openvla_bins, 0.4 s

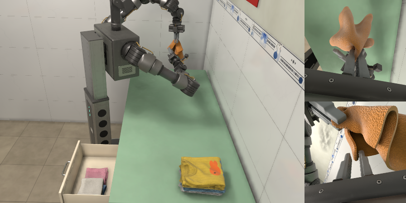R 137 -396 2020, -32 -77 55, 57 30 76, 18. L 182 -455 1990, 1 88 48, 93 17 -33, 5. Base. Camera 1838, 3 -85 -53

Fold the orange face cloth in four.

128 128 128 128 128 128 0 128 128 128 128 128 128 0 128 128 128
